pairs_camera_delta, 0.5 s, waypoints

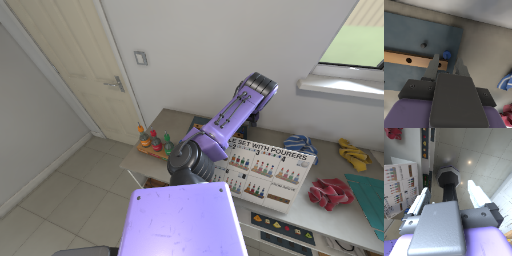R 438 271 113, 0 70 72, 9 71 -69, 94. L 361 -22 868, 6 54 84, 95 21 -21, 43. Base. Head 85 46. Camera 703, 0 -70 -72

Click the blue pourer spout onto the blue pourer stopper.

R: position x=+0 y=+0 z=+0 | L: position x=-1 y=+21 z=+22 rotation rx=+0.0 ry=-0.1 rz=+0.0 | base forward=+0 left=+0 turn_left=+0.0 | head pan=-0.1 tilt=+0.0
